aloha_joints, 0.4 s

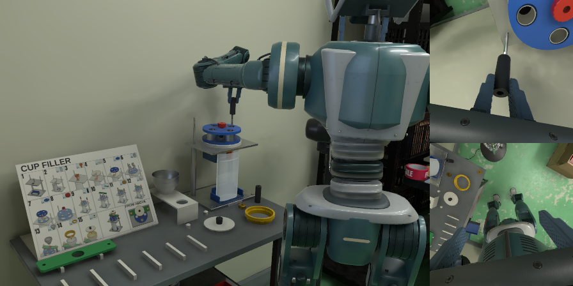R joints 144 17 -92 94 143 -99 81, 288 -12 674, 0 0 -100, 0 -100 0, 110. L joints 80 53 -71 71 66 -79 -143, 622 426 397, 39 14 -91, -34 94 0, 22. Torso joints 498. Base. Camera -1115 185 705, 95 17 -27, 19 -98 3
[1.397, 0.917, -1.232, 1.240, 1.153, -1.383, -2.498, 0.20, 2.513, 0.294, -1.604, 1.636, 2.494, -1.734, 1.408, 1.00, 0.498, 0.000, 0.000, 0.000]

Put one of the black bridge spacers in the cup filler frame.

[1.358, 0.918, -1.236, 1.241, 1.143, -1.343, -2.489, 0.15, 2.513, 0.294, -1.604, 1.637, 2.494, -1.734, 1.408, 1.00, 0.498, 0.000, 0.000, 0.000]
